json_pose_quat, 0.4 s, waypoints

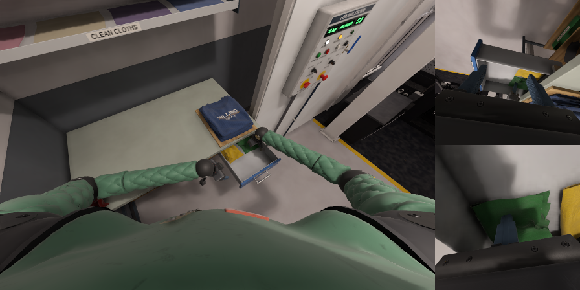R 717 -262 709, 19 11 -98, -53 85 0, 0. L 444 -30 856, 26 -43 -87, 85 53 0, 80. Base. Head 0 58. Camera 129 -1 1665, 52 0 -85, 0 -100 0
{"right": {"position": [0.717, -0.262, 0.709], "rotation": [0.107, -0.272, 0.956, 0.029], "gripper": 0.000}, "left": {"position": [0.444, -0.030, 0.856], "rotation": [0.227, 0.468, 0.844, -0.127], "gripper": 0.080}, "base": [0.000, 0.000, 0.000], "head": [-0.002, 1.013]}

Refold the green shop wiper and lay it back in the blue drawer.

{"right": {"position": [0.712, -0.262, 0.729], "rotation": [0.108, -0.272, 0.956, 0.030], "gripper": 0.003}, "left": {"rotation": [0.224, 0.468, 0.846, -0.125]}, "head": [-0.003, 1.010]}
